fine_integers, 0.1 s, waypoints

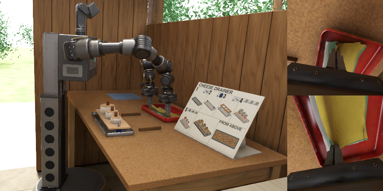R 631 -149 46, 10 5 -99, 87 48 11, 2. L 529 38 47, 9 5 -99, 87 48 11, 2. Base. Camera 422 -1727 458, 3 98 -19, 100 -2 6
63125,-14860,4632,15678,26490,1504,189,52902,3844,4675,15736,26538,1449,210,0,0,0

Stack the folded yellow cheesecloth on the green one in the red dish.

62716,-15044,4238,15661,26462,1551,0,52509,3665,4192,15728,26508,1477,0,109,0,-7
